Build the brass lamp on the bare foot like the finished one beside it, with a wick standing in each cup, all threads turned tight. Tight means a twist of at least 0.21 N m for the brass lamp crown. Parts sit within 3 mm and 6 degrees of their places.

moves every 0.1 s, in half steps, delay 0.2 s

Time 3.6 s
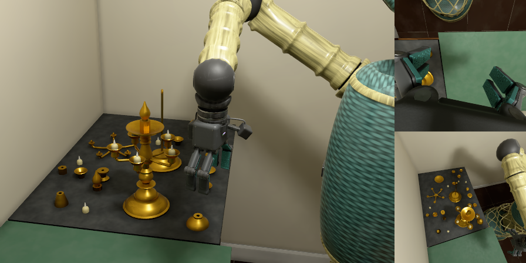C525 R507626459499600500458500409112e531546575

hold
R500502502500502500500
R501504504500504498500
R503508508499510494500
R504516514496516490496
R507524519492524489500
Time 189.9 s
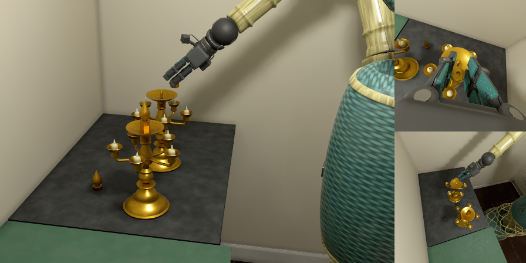C525 R479611598429569509513500599026e616499598

R496498501
R488498502
R476500502
R466502503
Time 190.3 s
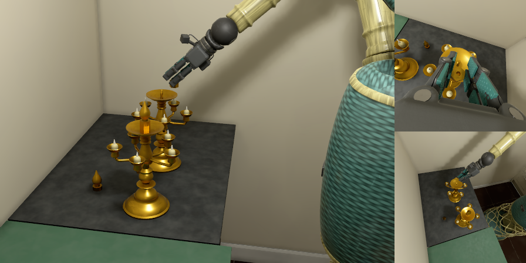C525 R478611598429570509513500599026e614498597

R462504504
R464502504
R476504502
R486506502
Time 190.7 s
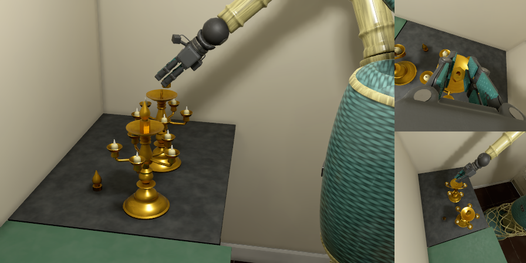C525 R470612599429570509513500599026e606498594

R494508503
R498510502
R500510500
R500508498
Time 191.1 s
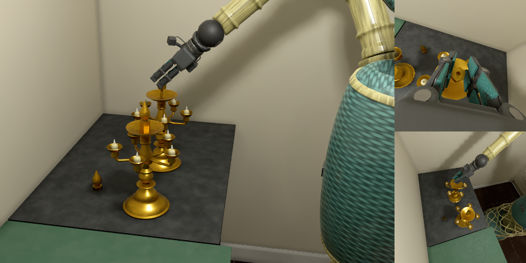C525 R468614600429570509513500599026e604501597

R500508498
R500506498
hold
hold
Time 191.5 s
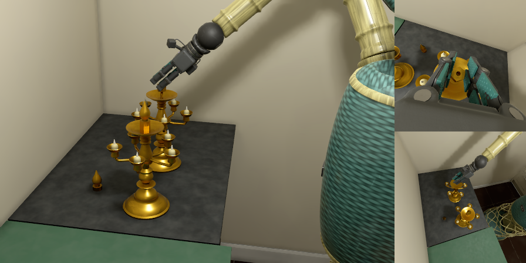C525 R468616599429569509513500599026e604503601

hold
hold
R500504500
R502508500
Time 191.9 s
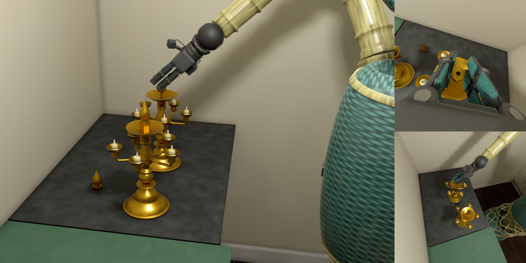C525 R468616599429570509513500599026e604503601

R502514500
R500518500
R500520498
R500520498
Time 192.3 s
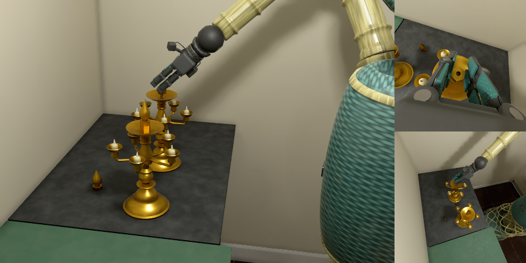C525 R468619599429569509513500599026e604507606

R500514498
R500508500500500500515
R500504500
hold
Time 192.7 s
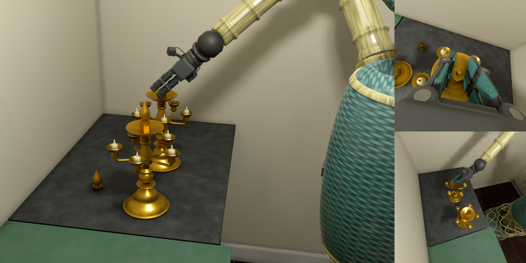C525 R468622599429570509513500599033e604511611

hold
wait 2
R502496498
R504490497
R503482495500502498500
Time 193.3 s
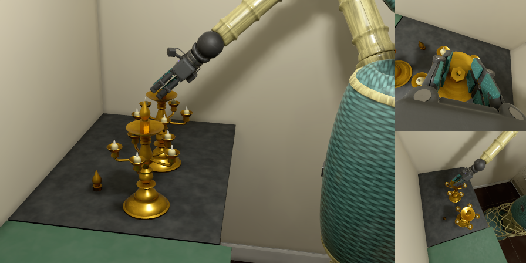C525 R468622599429570509513500599041e604511611

R501476494500506498500
R494470485501510496500
R487472482501512494500
R476476476499506492500e470472440
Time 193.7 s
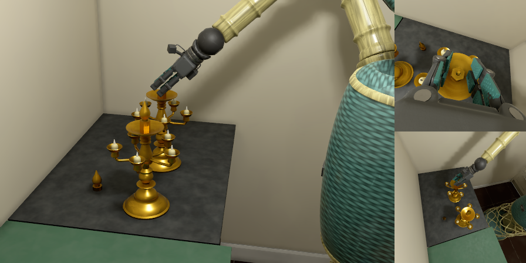C525 R469618598430570511516501599041e603504601

R469484469498500488500e477506496
R458496466498492486500e476540550
R449508460495482483503e466566578
R440520453497470480500e452588591
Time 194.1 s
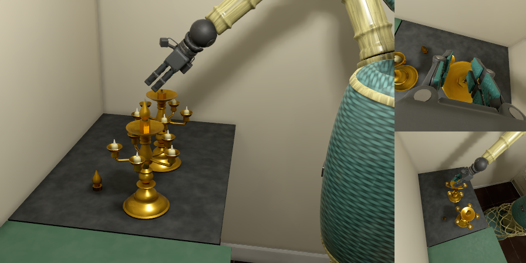C525 R463614592436575513519499598041e597504599

R437532445499458480500
R439544445499452480500
R441552447500448478500
R442562442504446477500
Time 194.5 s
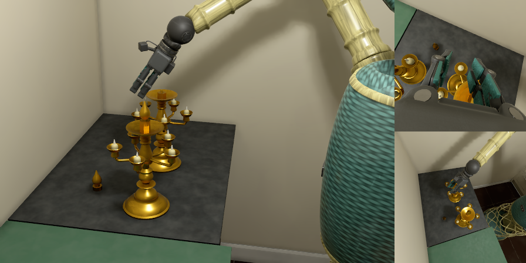C525 R450619581447585497494500600044e583525616

R444572440506446477503
R446584440510448476500
R448592443515448477503e387574451
R451596445517448479500e391570438
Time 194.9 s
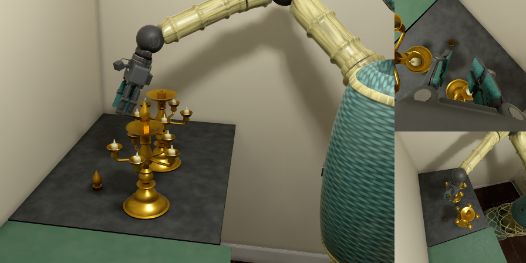C525 R438633569468593484456501590047e560547617

R455594448517450481500e398570433
R461588458518454483500
R466578467518460487500
R471562472517468491500
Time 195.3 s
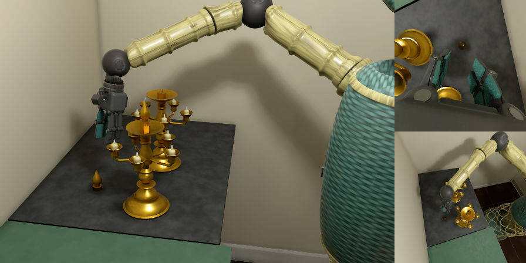C525 R427654558490599488425501566048e538562602

R478548477513474494500
R486534486510482496500
R491522493506490499500
R495508497504494499500
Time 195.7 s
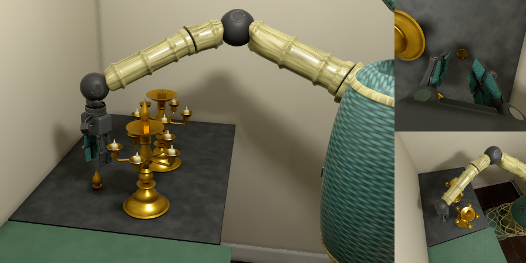C525 R422668552500600498412501547048e528571592

hold
hold
hold
R500504502
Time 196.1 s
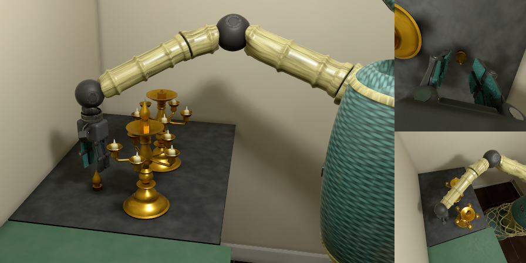C525 R421669551500600500410500544048e527572590

R500510502
R500518502
R500526502
R500538502
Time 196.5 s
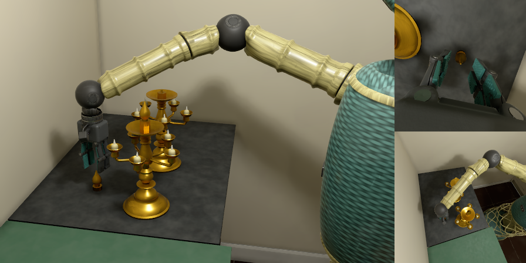C525 R421671552500600500410500544048e526573591

R498544502
R498546500
R500546500
R502540500
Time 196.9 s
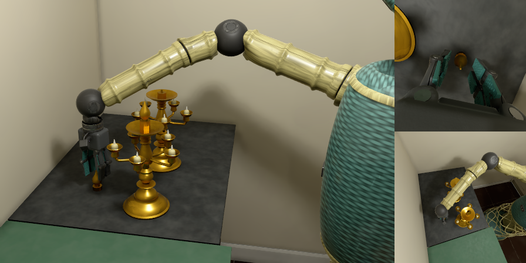C525 R420680552500600500410500544048e525579590

R500530498
R502522498e497504494
R502514500e497502496
hold
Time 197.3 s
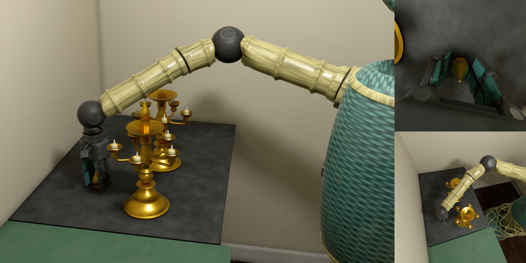C525 R421688552500600500410500544048e524582590

hold
R500498498500500500471
hold
hold
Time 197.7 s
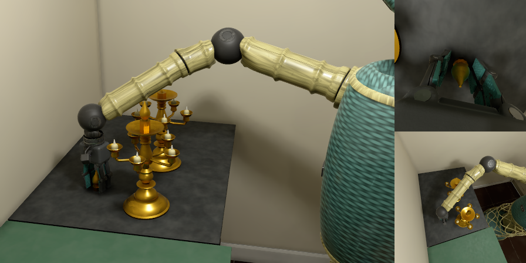C525 R421689552500600500410500544048e524583590

R500500500
hold
hold
R500496500
R500490502500498502500
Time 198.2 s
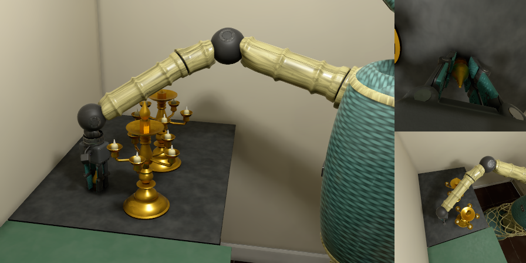C525 R421689552500600500410500544028e523583590

R503476504500494502500
R507462507500488500500
R512448512500480498500
R517438518500472498500
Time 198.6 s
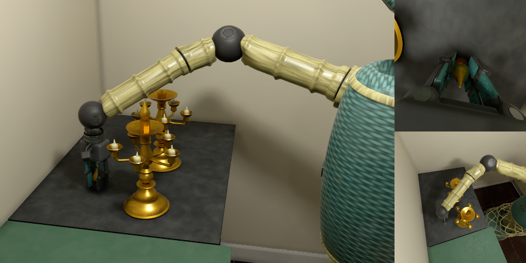C525 R421684553500600500408500539028e525580591

R522424521500464500500
R526416526500458500500
R529410530498450500500e541454538
R531408531498444498500
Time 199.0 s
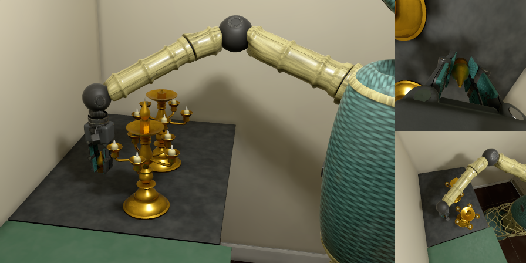C525 R425671557500600500402500518028e529574596

R532406533500444498500
R534406533500444500500
R534408533500442500500
R534408535500442498500
